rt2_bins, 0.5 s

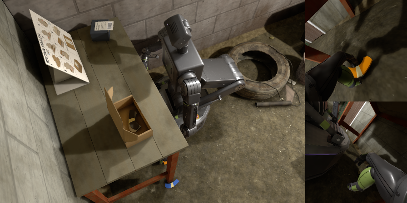R 202 -296 243, 19 32 -93, 45 81 37, 70, tips 15 4 124, 24 89 125, 6 89 126, -10 40 66, -21 39 59. L 245 356 16, 0 0 -100, -74 -67 0, 38, tips 15 -19 124, 24 -71 125, 7 -72 125, -10 -42 57, -22 -42 52. Base. Camera 448 902 1995, -12 -47 -87, -96 29 -2

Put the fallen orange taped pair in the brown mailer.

0 128 128 128 128 128 128 70 128 128 128 128 128 128 128 128 128 128 128 128 128 128 128 125 129 153 128 128 128 194 128 128 128 128 128 128 128 128 128 128 128 128 128 128 128 128 128 128
